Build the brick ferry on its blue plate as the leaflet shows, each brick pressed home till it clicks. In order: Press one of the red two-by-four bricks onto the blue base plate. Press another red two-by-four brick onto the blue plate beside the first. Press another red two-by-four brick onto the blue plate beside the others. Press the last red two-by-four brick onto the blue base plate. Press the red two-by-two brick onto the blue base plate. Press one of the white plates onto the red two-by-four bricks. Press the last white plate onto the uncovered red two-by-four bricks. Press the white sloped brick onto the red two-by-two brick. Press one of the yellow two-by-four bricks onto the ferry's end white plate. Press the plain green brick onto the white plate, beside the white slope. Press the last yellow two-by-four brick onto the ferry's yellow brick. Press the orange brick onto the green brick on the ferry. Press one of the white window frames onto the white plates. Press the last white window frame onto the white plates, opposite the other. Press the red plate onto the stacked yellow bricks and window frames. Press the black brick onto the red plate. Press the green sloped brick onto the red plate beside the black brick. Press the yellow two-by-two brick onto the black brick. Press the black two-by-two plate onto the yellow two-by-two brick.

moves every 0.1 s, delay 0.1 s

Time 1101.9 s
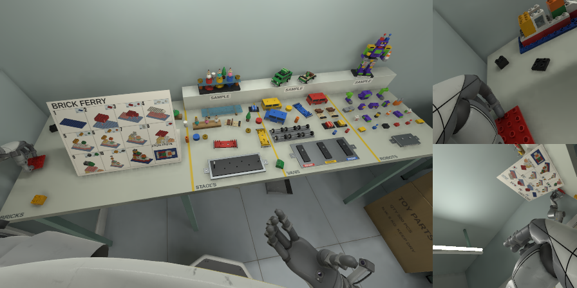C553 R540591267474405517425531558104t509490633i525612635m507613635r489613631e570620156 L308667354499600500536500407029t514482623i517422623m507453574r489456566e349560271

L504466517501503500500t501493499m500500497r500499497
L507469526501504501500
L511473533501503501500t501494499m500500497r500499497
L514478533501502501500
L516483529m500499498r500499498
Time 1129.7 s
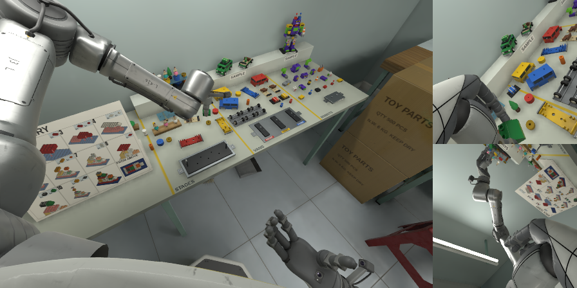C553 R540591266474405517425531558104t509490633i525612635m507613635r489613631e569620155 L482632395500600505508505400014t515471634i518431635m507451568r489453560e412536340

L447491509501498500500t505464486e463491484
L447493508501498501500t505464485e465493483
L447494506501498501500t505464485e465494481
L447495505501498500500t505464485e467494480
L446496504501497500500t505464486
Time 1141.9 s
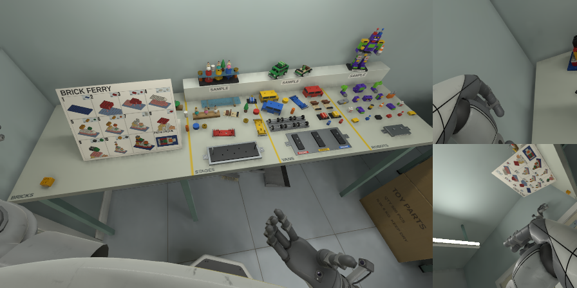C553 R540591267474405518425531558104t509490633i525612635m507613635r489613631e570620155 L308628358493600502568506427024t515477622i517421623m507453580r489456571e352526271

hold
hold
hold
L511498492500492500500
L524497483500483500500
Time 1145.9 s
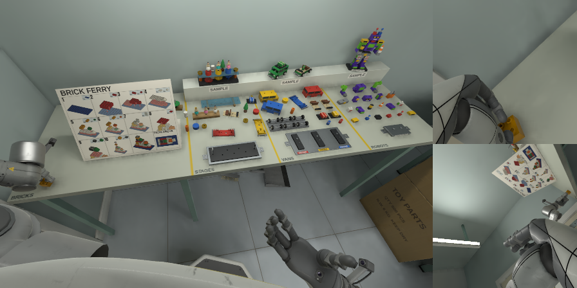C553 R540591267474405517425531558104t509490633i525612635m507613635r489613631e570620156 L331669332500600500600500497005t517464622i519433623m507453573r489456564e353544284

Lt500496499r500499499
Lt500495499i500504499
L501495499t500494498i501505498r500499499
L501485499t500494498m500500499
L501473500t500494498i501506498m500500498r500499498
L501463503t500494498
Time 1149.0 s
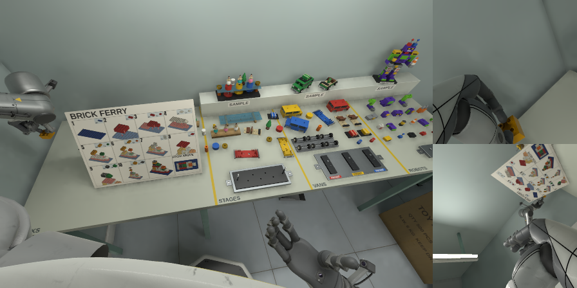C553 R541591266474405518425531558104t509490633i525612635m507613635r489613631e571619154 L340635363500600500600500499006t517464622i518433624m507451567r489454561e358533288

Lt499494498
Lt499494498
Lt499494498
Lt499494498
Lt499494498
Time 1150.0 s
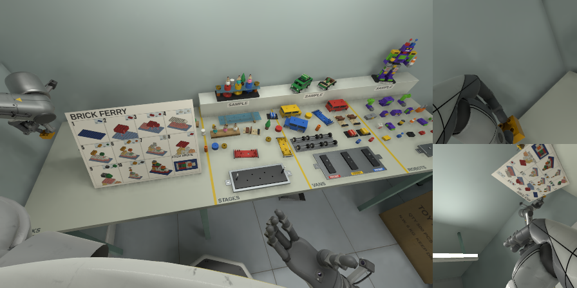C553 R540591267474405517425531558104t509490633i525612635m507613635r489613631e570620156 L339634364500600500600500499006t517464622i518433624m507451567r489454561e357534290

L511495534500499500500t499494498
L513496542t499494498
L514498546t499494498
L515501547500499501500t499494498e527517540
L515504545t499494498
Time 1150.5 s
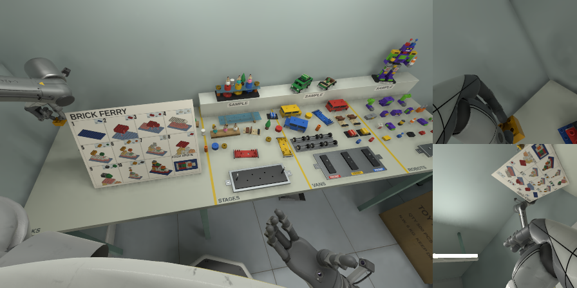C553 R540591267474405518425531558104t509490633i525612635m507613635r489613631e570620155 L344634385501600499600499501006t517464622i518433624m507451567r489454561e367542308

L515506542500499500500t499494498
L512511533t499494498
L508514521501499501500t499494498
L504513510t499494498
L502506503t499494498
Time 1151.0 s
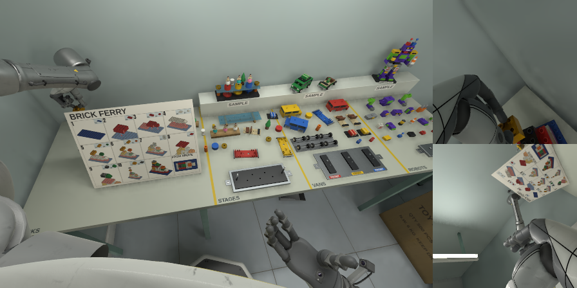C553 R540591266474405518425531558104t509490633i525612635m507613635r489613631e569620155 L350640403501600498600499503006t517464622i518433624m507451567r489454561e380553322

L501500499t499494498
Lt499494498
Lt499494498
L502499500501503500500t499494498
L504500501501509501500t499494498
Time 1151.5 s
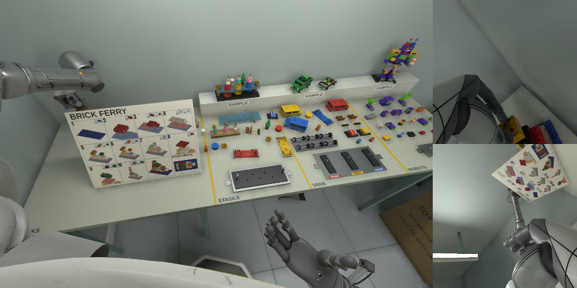C553 R540591266474405518425531558104t509490633i525612635m507613635r489613631e570620155 L351641404500600499600500502006t517464622i518433624m507451567r489454561e380553322

L504501500501511501500t499494498
L503503499501508501500t499494498
L502505499501505501500t499494498
L502505499t499494498
L501503499t499494498
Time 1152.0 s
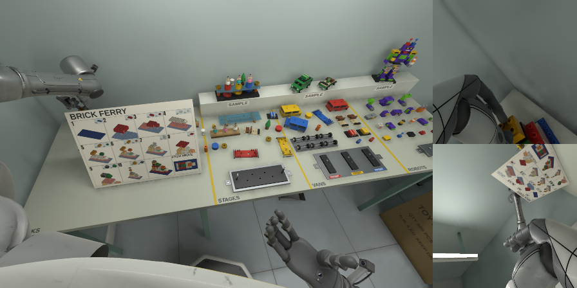C553 R540591266474405518425531558104t509490633i525612635m507613635r489613631e570620155 L352643405498600500599502488006t517464622i518433624m507451567r489454561e378553320

L501502499t499494498
L501505499t499494498
L500509499t499494498
L501512499t499494498
L501514498t499494499
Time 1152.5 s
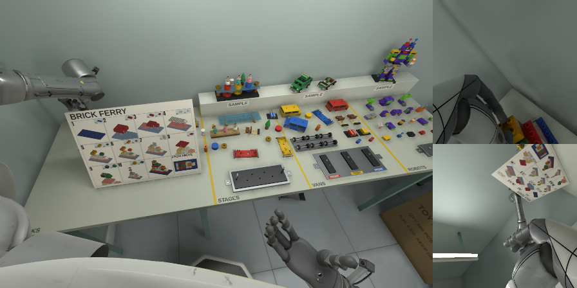C553 R540591267475405517425531559104t509490633i525612635m507613635r489613631e569620156 L351645406498600501599502488006t517465622i518434623m507451567r489454561e378555321

L501515498t501493499i501505499
L501515499
hold
hold
L500506499498500499500t500496500i500503500e503497503
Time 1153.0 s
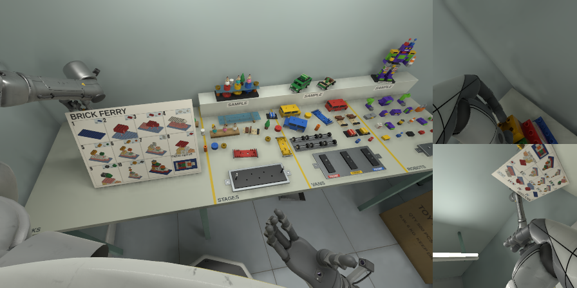C553 R540591267475405517425531559104t509490633i525612635m507613635r489613631e569620157 L351645406498600502599502488007t517465621i519433622m507451567r489454561e378556322

L500498499t500499500i500501500e501492502
L500497499t500501500i500500499e499497499
Li500499500
Lt500502500i500498500
L501494498t500502500
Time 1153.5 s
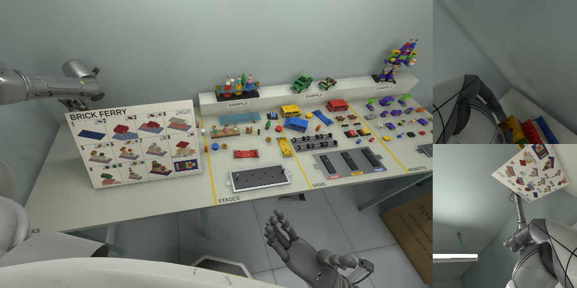C553 R540591266474405518425531558104t509490633i525612635m507613635r489613631e569620155 L352645405499600500599501488008t517465621i518432622m507451567r489454561e379554320

L501485498500502500500t499505500i499495500
L501475496500506500500t499509501i499491501m500501505r500502505
L500471489500514501500t499509501i499492501m500502508r500503507
L499472482500523501500t499507501m500501509r500503507
L499477477501528501500i499498500m500501507r500501506
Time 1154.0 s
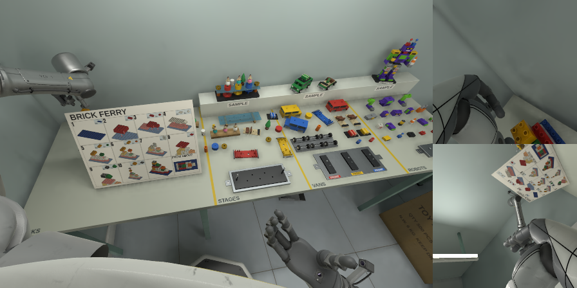C553 R540591266474405517425531558104t509490633i525612635m507613635r489613631e569620155 L351634401497600501595503468021t515475622i517423623m507453575r489457567e369544311

L499484474501529500500m500500505
L499491474500529500500
L499495475500529500500i500499501r500500501e482482465
L499498477501530499500
L499500478501530499500
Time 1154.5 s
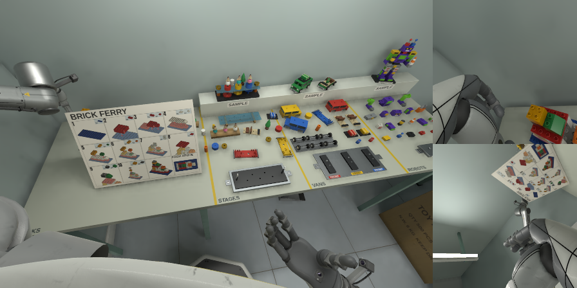C553 R540591267474405517425531558104t509490633i525612635m507613635r489613631e570620156 L351629390497600503568504427024t515477622i517421623m507453580r489457571e359535295

L499504478500529499500
L499507479500529499500
L499510481499530499500
L499512483499530499500
L499516485499529499500
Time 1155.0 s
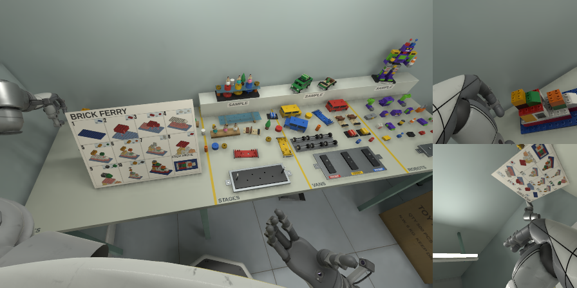C553 R540591267474405517425531558104t509490633i525612635m507613635r489613631e570620156 L350633380499600503519503402024t515477622i517421624m507453580r489457571e354532282

L499520486499529499500
L499525489499529499500
L499531490499529500500
L500536493499526500500
L501539495498522500500
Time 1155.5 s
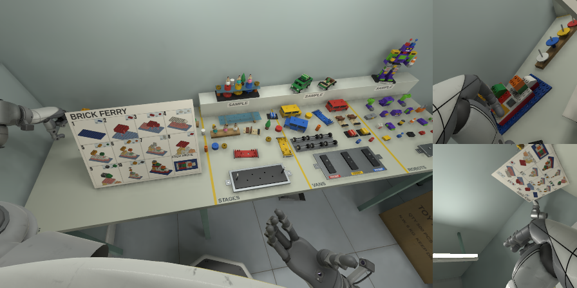C553 R540591267474405518425531558104t509490633i525612635m507613635r489613631e570620156 L350649373501600501461501408024t515477622i517421624m507453580r489457571e355542288

L501536497499516501500
L501527498500509501500
L501514498
hold
L501498499500500500500
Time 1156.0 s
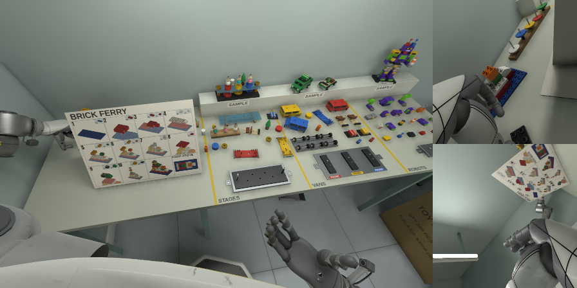C553 R540591267474405518425531558104t509490633i525612635m507613635r489613631e570620155 L350662372500600500446500416024t515477622i517421624m507453580r489457571e357554293

hold
hold
hold
hold
L500506498t500496500i500504500
L499513498501500501500t501495500i501506500
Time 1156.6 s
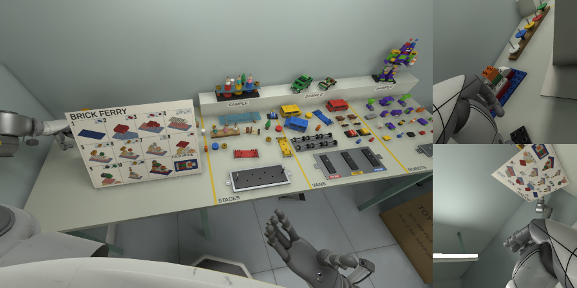C553 R540591267474405518425531558104t509490633i525612635m507613635r489613631e570620156 L350662373500600500446500416024t515477622i517421624m507453580r489457571e357554293

L500517499t501495500
L501518499t501495500i501506500
L500515499t501495500i500505500
L501510499t501495500i500505500
L501504499t501495500i501506500
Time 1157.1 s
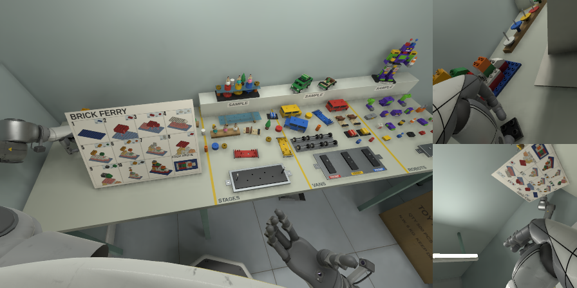C553 R540591267474405518425531558104t509490633i525612635m507613635r489613631e570620155 L349671372500600500446500416011t516469622i518430624m507453580r489457571e359562295

Lt501495500i501506500
L501499499t501495500i501505500
Lt500499500i500501500
Lt500496498i500504498
L501500499t501493497i501507496m500500497r500500497
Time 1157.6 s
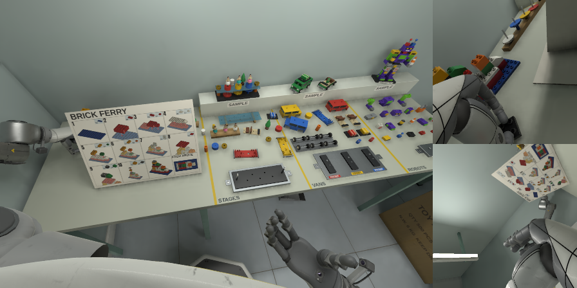C553 R540591267474405518425531558104t509490633i525612635m507613635r489613631e570620156 L349672373500600500446500416006t517465623i519435624m507453580r489457571e359563295

Lt501494498i501505497
Li501505498m500500496r500500497
L501498499t501493498i501506497m500500497r500500497
L501490499t501494498i501506498m500500497r500500497
L500480499t500496499i500504499m500500497r500500497
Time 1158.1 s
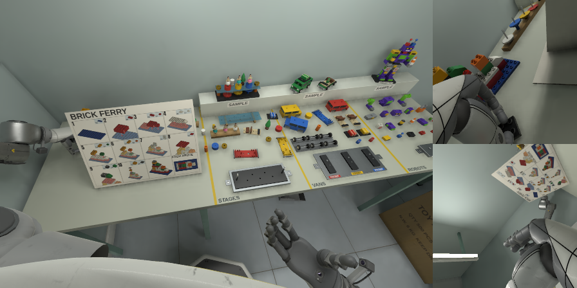C553 R540591267474405518425531558104t509490633i525612635m507613635r489613631e570620156 L350671372499600500446500416006t517465622i519434624m507453575r489457566e359561294

L501469500500499500500i500503499m500500497r500499498
L501461502500497500500m500500499
L501456507500494499500r500499500
L501456514500492499500i501504498
L502461524500490500500t500495499i501505498r500499500
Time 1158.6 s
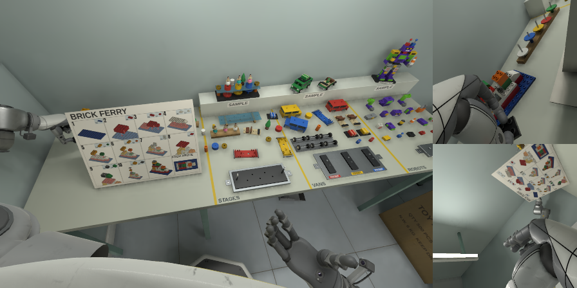C553 R540591267475405517425531559104t509490633i525612635m507613635r489613631e570620156 L350651376500600501453500412005t517465623i518434624m507453572r489456564e356546291

L502467532500487500500t500495498m500499499r500499499
L503473538500485500500t500494498m500499498r500499498
L503478541500485500500t500494498
L503484540500486500500t500494498i501506497m500500498
L503490536500487500500t500495498
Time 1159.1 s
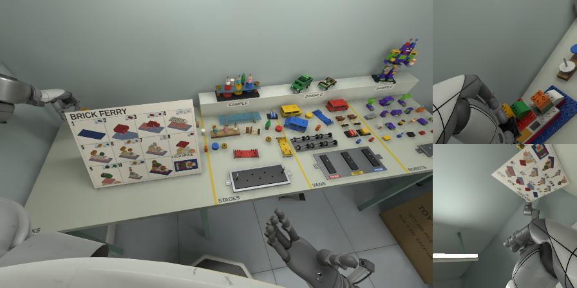C553 R540591267475405518425531558104t509490633i525612635m507613635r489613631e570620156 L350638395500600500476500403006t517465623i518434624m507452571r489454563e361542299

L502499526500490501500t500494498r500500499
L502506515501493501500t500493498m500500499r500499499
L501506505t500493498r500499498
Lt500493498m500499499
Lt500493498m500499499
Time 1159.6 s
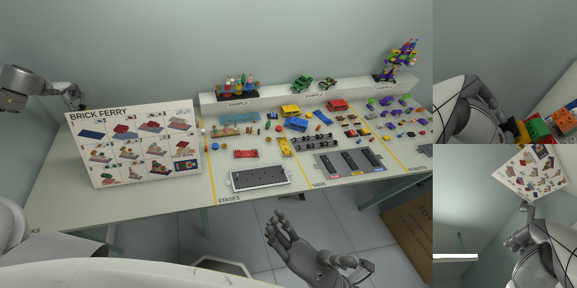C553 R540591266474405518425531558104t509490633i525612635m507613635r489613631e570620155 L351639405500600500489500401006t517465623i518435624m507452569r489454561e367545308

hold
L501499499500499500500
L501503499
L502507499499499501500
L502507499
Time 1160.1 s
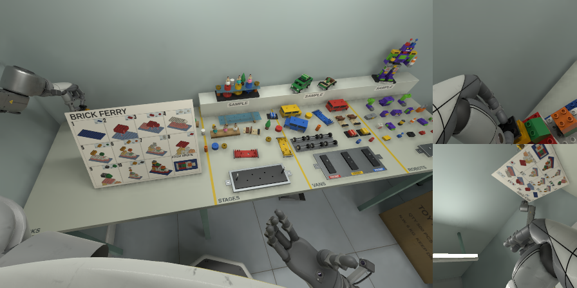C553 R540591267474405518425531558104t509490633i525612635m507613635r489613631e570620155 L351641405499600499490499400006t517465623i518435624m507451568r489454560e368546309

L501504499
L501502499
L501503499
L501507499
L501511498
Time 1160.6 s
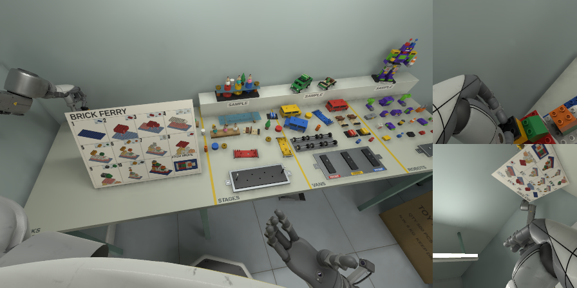C553 R540591267475405517425531558104t509490633i525612635m507613635r489613631e569620156 L351643406499600500490499400007t517465623i519435623m507451568r489454560e368548310

L500513498t500493498
L501516498
L501516498
hold
hold
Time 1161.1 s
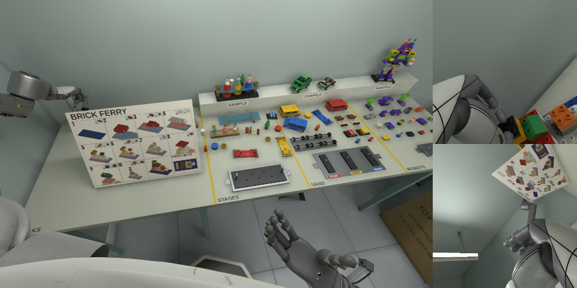C553 R540591267475405517425531559104t509490633i525612635m507613635r489613631e569620157 L350644407499600500491500400007t517466621i519434622m507451568r489454560e367550311

L501506498t501494500i501505500
L501498498t500498500i500502500
L501497499t500501500i500500499
Li500499499
Lt500502500i500498500
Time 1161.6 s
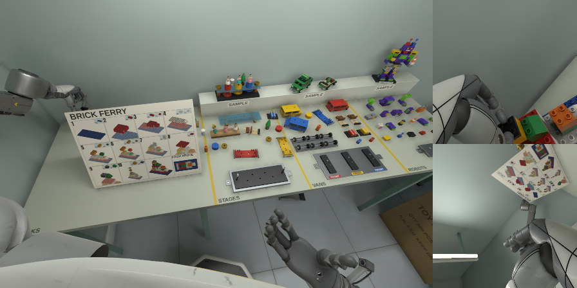C553 R540591267474405518425531558104t509490633i525612635m507613635r489613631e570620155 L351643405499600499490499400008t517466622i519434622m507451568r489454560e368547309

L502495497i500498500
L502488496501501500500t499504499i499497500
L501480493501503499500t499507500i499492501m500501503r500501503
L502475481501507498500t498510500i498488501m500501506r500502506
L505475468501512497500t498512502i498487502m500500506r500503507
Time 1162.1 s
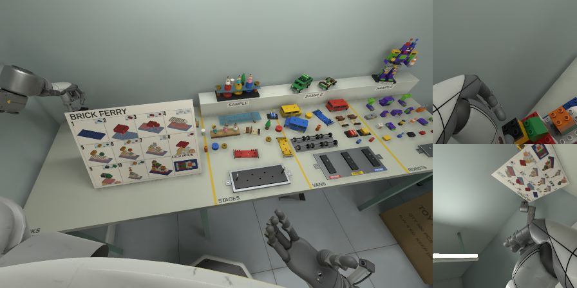C553 R540591266474405518425531558104t509490633i525612635m507613635r489613631e570620155 L352637401500600500485500401019t516474622i517425623m507452571r489455563e365541304

L508473462502513496500t498512506i499488505m500500507r500502507
L510471461502512495500t498510505i500491506m500501506r500501505
L512469463501510496500t499507504
L515467466500507497500i500498502m500501503
L520464473499501499500r500500501
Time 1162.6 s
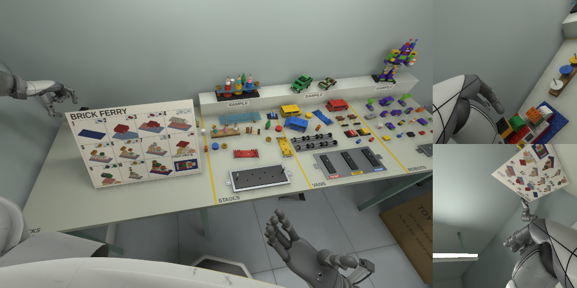C553 R540591267474405517425531558104t509490633i525612635m507613635r489613631e570620156 L358621382506600503467505406039t513487628i517412629m507453579r489457571e356529284

L524464481499495500500
L525473494498489502500t500499500
L523483505497485503500
L517497510497486503500
L510509509498490502500
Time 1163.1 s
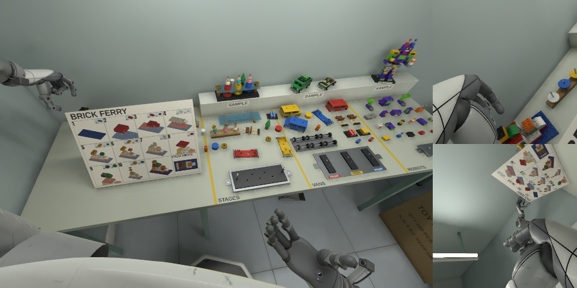C553 R540591267475405517425531559104t509490633i525612635m507613635r489613631e570620156 L368610380502600502483502401038t513487628i516412629m507453580r489457571e355522278

L505510504499495501500
hold
hold
L501498498
hold
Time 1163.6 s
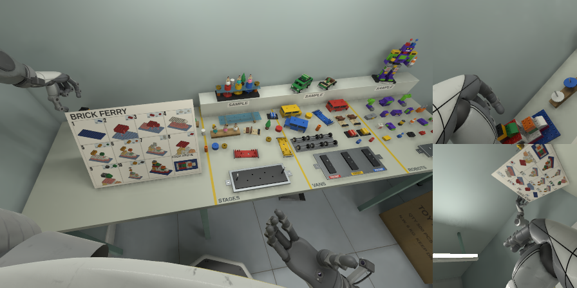C553 R540591267474405517425531558104t509490633i525612635m507613635r489613631e570620156 L370613382500600500490500401038t513487628i516412629m507453580r489457571e357521282

hold
hold
hold
hold
hold
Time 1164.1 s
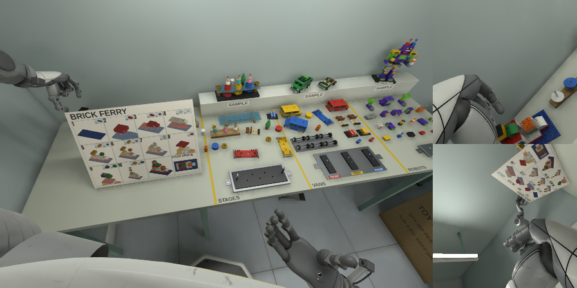C553 R540591267474405518425531558104t509490633i525612635m507613635r489613631e570620156 L370613382500600500490500401038t513487628i516412629m507453580r489457571e357521282

hold
hold
hold
hold
hold
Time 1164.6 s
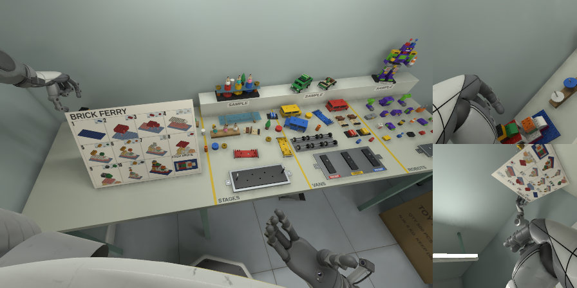C553 R540591267474405518425531558104t509490633i525612635m507613635r489613631e570620156 L370613382500600500490500401038t513487628i516412630m507453580r489457571e357521282

done
